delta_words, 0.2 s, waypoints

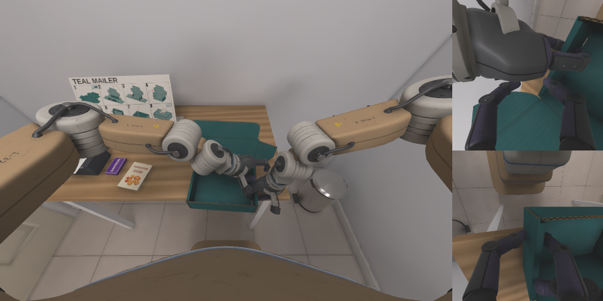R 106 540 203, -23 97 2, -97 -24 7, 2, tips 0 -7 143, 0 12 146. L 119 456 261, 69 69 22, -66 72 -21, 40, tips 0 36 149, 0 -20 147. Base. Head 0 52. Camera 1434, 0 79 62, 100 0 0

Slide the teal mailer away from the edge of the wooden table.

R down 1 tipaway 0 close 2t500526483i500460472 L left 14 up 23 near 1 tipaway 0 open 10t500508500i500500500 B500500500
